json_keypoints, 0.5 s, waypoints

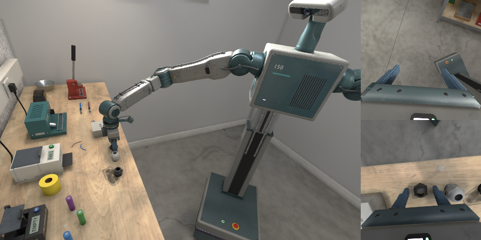R 417 -727 17, 0 0 -100, 71 70 0, 62. L 421 386 265, 25 -8 -97, -50 -86 -6, 110. Camera 989 -265 644, -82 -20 -53, -31 94 12
{"right": {"points": [417.6, -727.7, 136.9, 388.0, -756.3, 17.0, 446.5, -698.4, 16.9]}, "left": {"points": [391.2, 395.5, 381.0, 388.7, 330.3, 261.2, 453.9, 442.5, 269.3]}}

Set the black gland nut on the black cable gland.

{"right": {"points": [417.7, -728.1, 136.5, 401.0, -744.0, 16.5, 433.7, -711.7, 16.5]}, "left": {"points": [391.0, 395.7, 381.0, 388.6, 330.4, 261.1, 453.8, 442.6, 269.3]}}
